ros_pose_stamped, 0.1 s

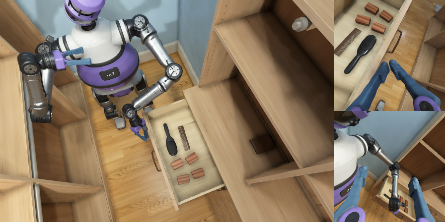R 281 -45 1400, -13 92 -36, 92 24 30, 100. L 587 75 944, 56 14 -82, 59 -76 27, 2. Camera 945 117 2107, -37 11 -92, 35 94 -3
right_pose: {position: {x: 0.2808, y: -0.0454, z: 1.3998}, orientation: {x: -0.433, y: -0.701, z: -0.437, w: 0.361}}
right_gripper: {position: 0.1000}
left_pose: {position: {x: 0.5870, y: 0.0748, z: 0.9436}, orientation: {x: 0.888, y: 0.347, z: 0.299, w: 0.038}}
left_gripper: {position: 0.0024}

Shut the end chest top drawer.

right_pose: {position: {x: 0.2808, y: -0.0452, z: 1.3998}, orientation: {x: -0.433, y: -0.701, z: -0.437, w: 0.361}}
left_pose: {position: {x: 0.5915, y: 0.0588, z: 0.9254}, orientation: {x: 0.853, y: 0.412, z: 0.316, w: 0.043}}
left_gripper: {position: 0.0062}
